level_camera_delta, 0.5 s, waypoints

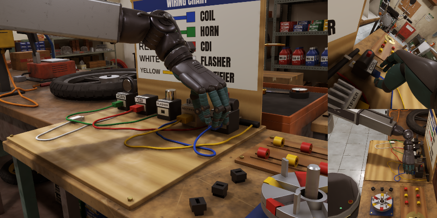R 97 194 627, 10 99 3, 72 -5 -69, 35, tips 18 24 122, 21 78 124, 4 70 122, -12 72 119, -28 70 108. Camera 237, -1 26 97, 100 5 0

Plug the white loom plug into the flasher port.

R413461529501499500498t498501500i500498499m500500501r500497500l501502500
